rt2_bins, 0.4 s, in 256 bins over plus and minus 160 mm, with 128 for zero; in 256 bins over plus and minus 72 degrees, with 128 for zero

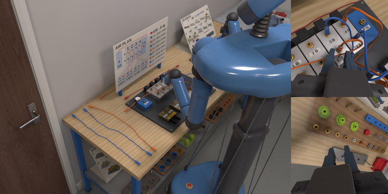R 695 -330 240, 34 -9 -94, 84 -42 34, 24. L 512 176 90, 61 -16 -77, -25 -97 0, 24. Base. Camera -837 858 1279, 70 -26 -66, -34 -94 2

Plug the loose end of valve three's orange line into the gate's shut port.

0 128 128 128 128 128 128 189 107 137 196 132 129 125 189 128 128 128
